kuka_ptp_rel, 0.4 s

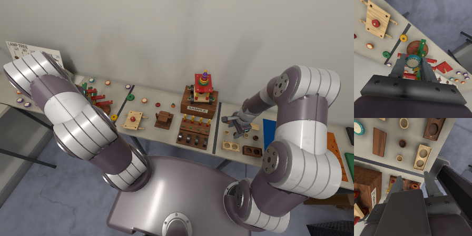R joints 0 23 37 100 0 20 61, 404 -190 156, 0 0 -100, -88 -48 0, 57. L joints 60 19 40 74 11 37 -41, 316 581 248, 18 10 -98, -45 89 0, 39. Torso joints 803. Base. Camera 7 19 863, 49 13 -86, 25 -97 0

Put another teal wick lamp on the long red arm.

R: PTP_REL {A1 0.80, A2 10.25, A3 -5.07, A4 -13.30, A5 -6.81, A6 6.01, A7 0.34}
L: PTP_REL {A1 3.71, A2 7.73, A3 2.89, A4 -3.77, A5 3.27, A6 -6.14, A7 -7.17}
L: GRIP(29.3)
